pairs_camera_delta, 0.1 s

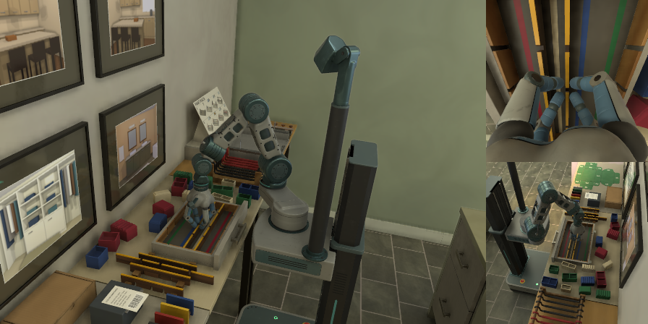R -176 246 1650, -7 91 41, -50 -38 78, 23, tips 0 -21 156, 21 0 156, 0 21 156, -20 0 156. Base. Camera 1749, 7 -91 -41

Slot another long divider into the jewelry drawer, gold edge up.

position x=+1 y=-13 z=-6 grip=+9 thumb thumb_x=+0 thumb_y=-5 thumb_z=+1 index index_x=+5 index_y=+0 index_z=+1 middle middle_x=+0 middle_y=+4 middle_z=+1 ring ring_x=-5 ring_y=+0 ring_z=+1 | base forward=+0 left=+0 turn_left=+0.0
